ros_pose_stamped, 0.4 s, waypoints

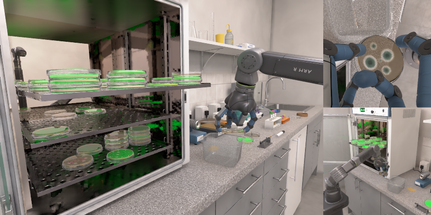R 410 -271 179, 30 -15 -94, -74 59 -33, 0, tips 0 -34 142, 50 0 147, 0 -21 94, -50 0 147. Camera 86 379 366, 73 -67 -15, -68 -73 -3
pose: {position: {x: 0.4098, y: -0.2713, z: 0.1788}, orientation: {x: -0.434, y: 0.885, z: -0.135, w: 0.102}}
gripper: {position: 0.0000}
thumb: {thumb_x: 0.0000, thumb_y: -0.0344, thumb_z: 0.1415}
index: {index_x: 0.0500, index_y: 0.0000, index_z: 0.1467}
middle: {middle_x: 0.0000, middle_y: -0.0207, middle_z: 0.0941}
ring: {ring_x: -0.0500, ring_y: 0.0000, ring_z: 0.1467}

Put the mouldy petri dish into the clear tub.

pose: {position: {x: 0.4888, y: -0.3481, z: 0.1451}, orientation: {x: -0.441, y: 0.868, z: -0.203, w: 0.109}}
thumb: {thumb_x: 0.0000, thumb_y: -0.0342, thumb_z: 0.1415}
index: {index_x: 0.0449, index_y: 0.0000, index_z: 0.1468}
middle: {middle_x: 0.0000, middle_y: -0.0207, middle_z: 0.0938}
ring: {ring_x: -0.0449, ring_y: 0.0000, ring_z: 0.1468}
